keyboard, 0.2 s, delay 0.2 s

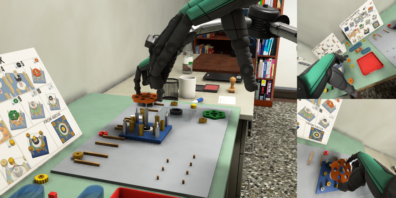R 2 272 975, -1 100 0, -71 -1 70, 50, tips 15 2 124, 15 90 125, 6 45 62, -10 41 57, -22 41 52. L 74 101 434, 0 100 0, 98 0 -22, 96, tips 15 12 123, 21 -106 124, 4 -106 125, -13 -107 122, -28 -104 102. Base. Camera 408, 0 28 96, 100 -1 0

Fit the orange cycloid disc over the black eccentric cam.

R> f23 x15
